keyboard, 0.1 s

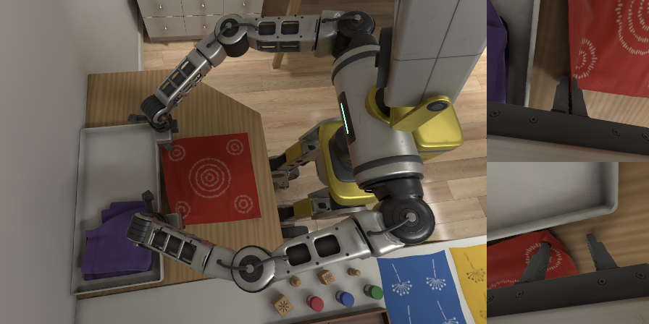R -190 869 373, 0 100 0, -14 0 99, 58. L -140 866 89, 23 96 17, 96 -25 14, 2. Base. Camera 1688, 8 94 32, 100 -8 0

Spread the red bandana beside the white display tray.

R> a1 w5 L> x2
